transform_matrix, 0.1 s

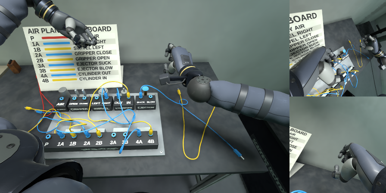R 581 169 198, 46 61 -65, 67 24 70, 13, tips 17 27 106, 17 67 107, 7 44 74, -10 40 66, -21 39 60. L 444 403 276, -35 -82 -44, -81 3 58, 13, tips 17 -27 107, 17 -67 107, 7 -43 74, -10 -40 66, -21 -39 60. Base. Head 26 49. Camera 120 35 525, 59 29 -75, 44 -90 0
right matrix: -0.580 0.674 0.458 0.581 0.757 0.236 0.610 0.169 0.302 0.700 -0.647 0.198; gripper: 0.013; thumb: 0.017 0.027 0.106; index: 0.017 0.067 0.107; middle: 0.007 0.044 0.074; ring: -0.010 0.040 0.066; little: -0.021 0.039 0.060
left matrix: 0.465 -0.814 -0.350 0.444 -0.565 0.032 -0.825 0.403 0.682 0.581 -0.445 0.276; gripper: 0.013; thumb: 0.017 -0.027 0.107; index: 0.017 -0.067 0.107; middle: 0.007 -0.043 0.074; ring: -0.010 -0.040 0.066; little: -0.021 -0.039 0.060
base: 0.000 0.000 0.000
head: 0.452 0.852

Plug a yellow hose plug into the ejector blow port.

right matrix: -0.369 0.811 0.454 0.596 0.806 0.035 0.591 0.153 0.464 0.583 -0.667 0.179
left matrix: 0.465 -0.814 -0.350 0.445 -0.565 0.032 -0.825 0.402 0.682 0.581 -0.445 0.276; gripper: 0.014; index: 0.018 -0.067 0.107; middle: 0.007 -0.044 0.073
